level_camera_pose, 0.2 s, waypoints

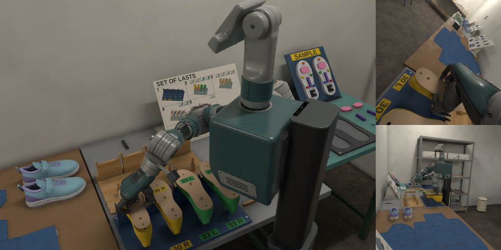R -169 757 724, -1 100 2, -90 0 -44, 27, tips 16 19 107, 16 76 108, 6 45 63, -10 43 56, -22 42 51. Base. Camera 880, -1 53 85, 100 3 0
R458689431499600502410500456027t500500500i500500500m500500500r500500500l500500500 B500500500

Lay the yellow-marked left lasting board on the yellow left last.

R458691431498600501411498455012t500507498i501492498
